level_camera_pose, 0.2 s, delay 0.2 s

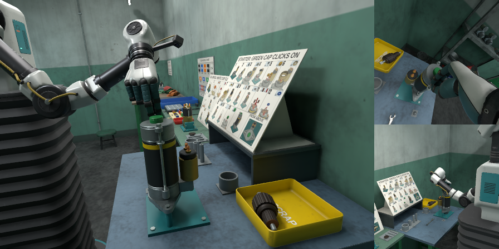R -88 111 561, 7 100 -3, 7 -3 -100, 0, tips 15 38 124, 23 53 125, 6 54 124, -10 43 56, -22 42 51. Base. Camera 361, -2 25 97, 100 7 0
R478528390507600497507497400000t500500500i500500500m500500500r500500500l500500500 B500500500

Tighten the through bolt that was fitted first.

R478527390507600498510497401000t501505499i500498499m500499500r500499500
